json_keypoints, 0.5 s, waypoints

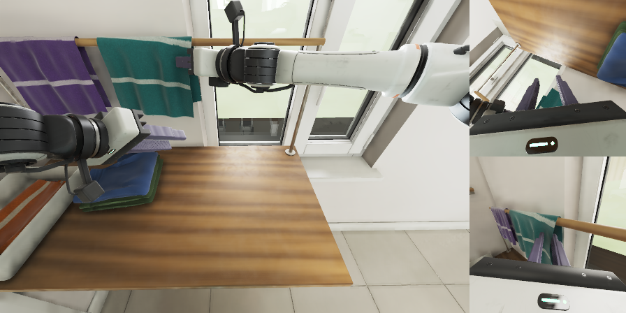R 671 132 337, 70 70 -15, 66 -72 -23, 20. L 508 154 202, 71 -43 -56, 3 81 -59, 44. Base. Head 0 42. Camera 154 0 467, 74 0 -67, 0 -100 0
{"right": {"points": [586.5, 48.1, 354.9, 657.5, 145.9, 341.3, 683.8, 117.3, 331.9]}, "left": {"points": [422.4, 205.6, 268.3, 508.8, 180.4, 182.7, 507.2, 128.4, 220.5]}, "base": [0.0, 0.0, 0.000], "head": [0.000, 0.734]}

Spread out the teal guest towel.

{"right": {"points": [588.8, 44.9, 354.0, 666.4, 135.6, 338.0, 679.6, 121.3, 333.3]}, "base": [-0.1, 0.0, 0.000], "head": [-0.002, 0.733]}
